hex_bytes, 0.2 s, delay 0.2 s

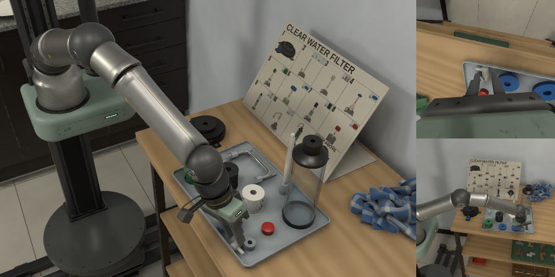R 61 867 661, 31 95 -9, -63 28 72, 26. Base. Camera 906, 0 65 76, 100 0 0

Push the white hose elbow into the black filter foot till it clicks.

8017FF808800800800C36800800800
